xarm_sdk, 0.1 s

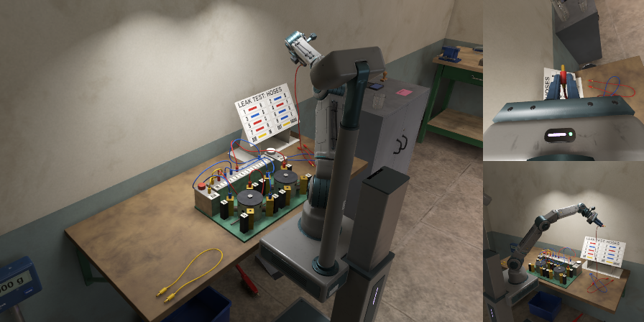R 590 -491 531, 31 -72 -62, -91 -4 -41, 12. Base. Camera -557 998 1094, 62 -59 -52, -68 -73 1
arm.set_servo_cartesian([590.4, -490.5, 530.8, -146.8, -41.8, -111.2])
arm.set_gripper_position(92)
base.move(0.0, 0.0, 0.0)

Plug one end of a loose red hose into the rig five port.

arm.set_servo_cartesian([599.5, -496.3, 565.9, -146.7, -47.8, -106.7])
arm.set_gripper_position(1)
base.move(-0.1, 0.0, 0.0)
